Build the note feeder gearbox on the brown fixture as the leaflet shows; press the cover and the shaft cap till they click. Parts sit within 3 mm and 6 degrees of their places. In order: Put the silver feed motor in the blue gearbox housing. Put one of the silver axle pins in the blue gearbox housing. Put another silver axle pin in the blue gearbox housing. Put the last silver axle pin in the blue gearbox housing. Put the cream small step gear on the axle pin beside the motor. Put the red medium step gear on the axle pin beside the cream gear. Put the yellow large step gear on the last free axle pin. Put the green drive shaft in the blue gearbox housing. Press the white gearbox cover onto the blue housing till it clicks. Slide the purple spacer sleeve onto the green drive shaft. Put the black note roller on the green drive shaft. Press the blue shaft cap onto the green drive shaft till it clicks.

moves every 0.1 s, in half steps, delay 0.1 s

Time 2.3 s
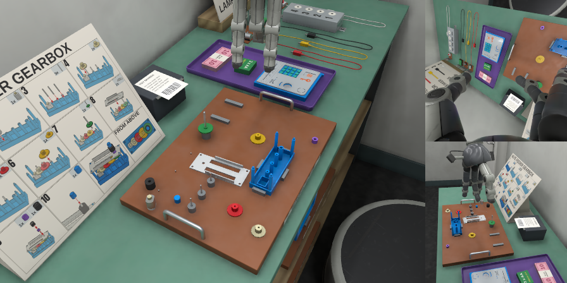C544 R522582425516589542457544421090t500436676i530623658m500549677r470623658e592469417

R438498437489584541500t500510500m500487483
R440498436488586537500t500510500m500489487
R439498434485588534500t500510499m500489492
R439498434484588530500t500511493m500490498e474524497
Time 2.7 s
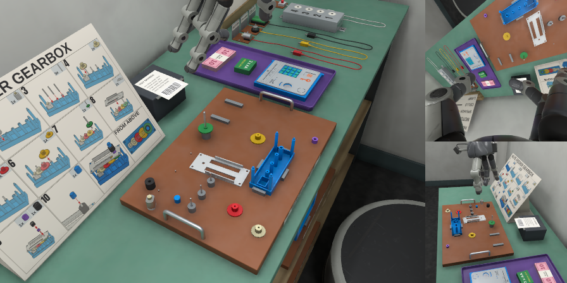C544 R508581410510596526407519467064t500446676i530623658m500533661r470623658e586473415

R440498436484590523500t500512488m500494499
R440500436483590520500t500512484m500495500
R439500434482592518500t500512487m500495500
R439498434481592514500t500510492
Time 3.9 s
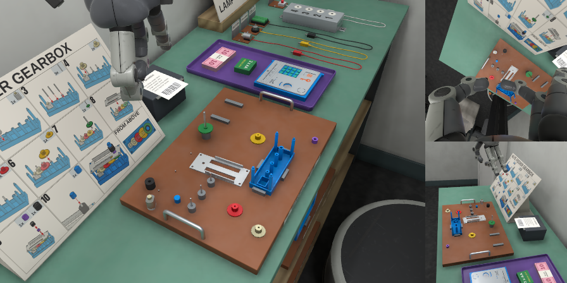C544 R468581368499600490508510599020t500475657i530620661m500519659r470621661e564506395

R479506477m500503501
R488504487499502502500t500500501i500503497r500503497
hold
hold
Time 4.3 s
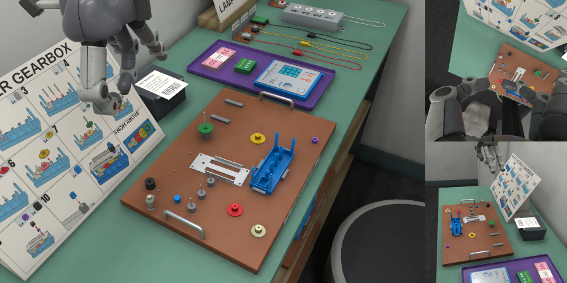C544 R464582364499599490516510598022t500476658i530624657m500521660r470624657e561513392

R500498500
hold
R500500500
R501504502
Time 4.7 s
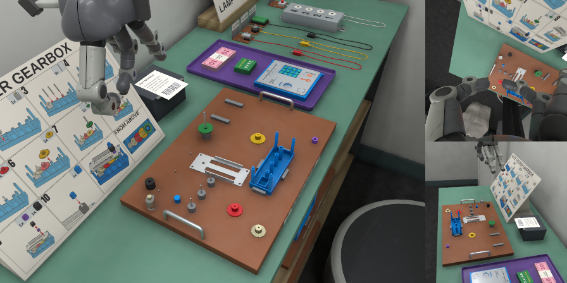C544 R464582364498599490515510598023t500476658i530625657m500521660r470625657e561513392

R501512502e499514502
R500522500e499526502
R500532500e500534500
R500538500e500540500
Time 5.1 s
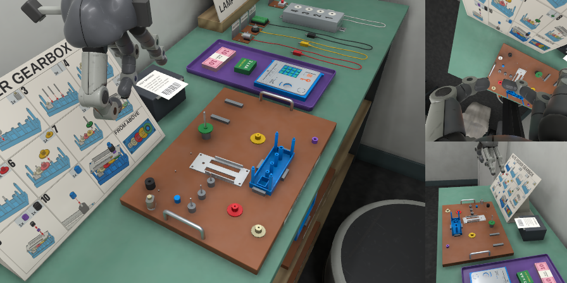C544 R464586364498599490515511598023t500476658i530625657m500521660r470625657e561518392

R502548499e500544500
R501556502e501544502
R501550502e500544500
R500544500e500544500
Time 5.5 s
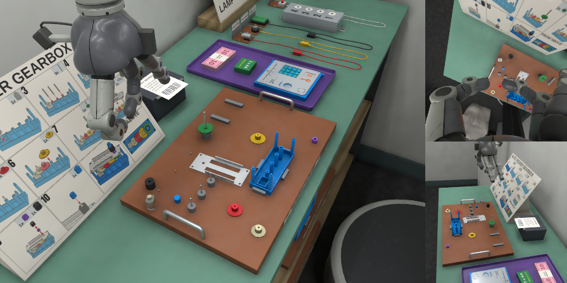C544 R464597364499599490515510598023t500476658i530625657m500521660r470625657e561528392

R500540500e500544500
R501542502e500544500
R500544500e500544500
R502544499e500544500
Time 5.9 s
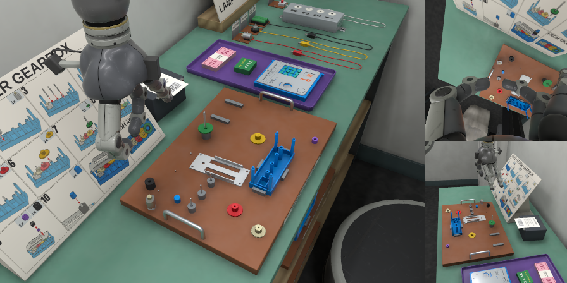C544 R464607364498599490515511598023t500476658i530625657m500521660r470625657e561538392

R500542500e500544500
R501540502e500544500
R501542502e500544500
R500542500e500544500
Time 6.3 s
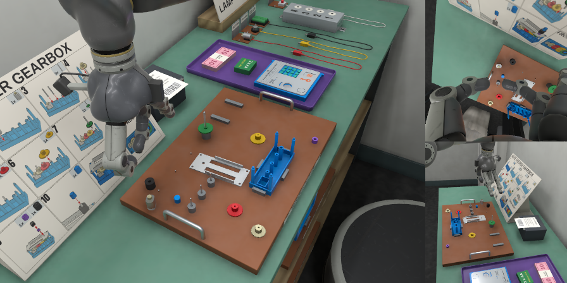C544 R464617364498599490515510598023t500476658i530625657m500521660r470625657e561547392

R500544500e500544500
R502542499e500544500
R502542499e500544500
R500536500e500544500
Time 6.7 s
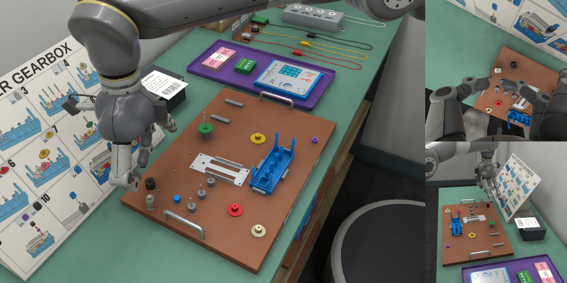C544 R464626364499599490515510598023t500476658i530625657m500521660r470625657e561557392

R501530502e499542498
R501518502e499526498
R502508499e498508501
hold
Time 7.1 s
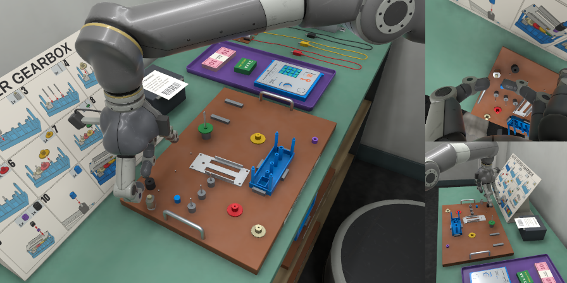C544 R464632364498599490515511598023t500476658i530625657m500521660r470625657e561563392

R500502500
hold
hold
R504510501500504500500
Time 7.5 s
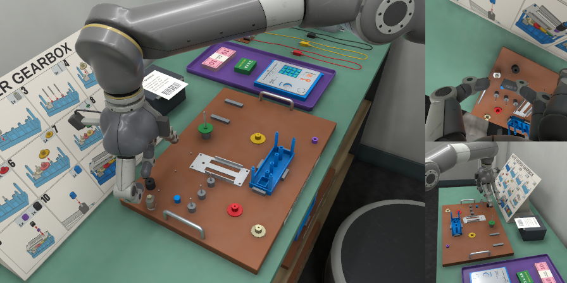C544 R464632364498599490515511598023t500476658i530625657m500521660r470625657e561563392

R508518500500508500500
R508520498500510500500
R508520498500510500500
R506522498500506500500
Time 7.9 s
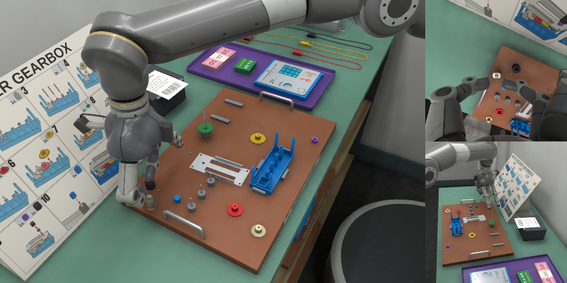C544 R465636363498599490521510597023t500476658i530625657m500521660r470625657e563559393

R504522501500504500500
R502522501
R500520500
R499516498
